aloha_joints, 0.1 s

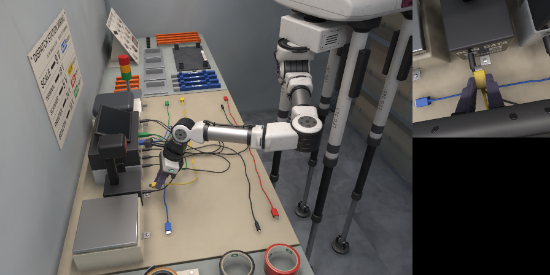R joints -61 84 93 103 -72 -64 -25, 828 48 883, 42 -15 -89, -33 -94 0, 18. Torso joints 655. Base. Camera 1072 865 1649, -38 -72 -57, -88 48 -2
[-1.067, 1.465, 1.621, 1.801, -1.259, -1.122, -0.442, 0.16, 0.655, 0.000, 0.000, 0.000]

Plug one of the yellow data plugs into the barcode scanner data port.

[-1.016, 1.452, 1.641, 1.810, -1.221, -1.115, -0.515, 0.00, 0.656, 0.000, 0.000, 0.000]
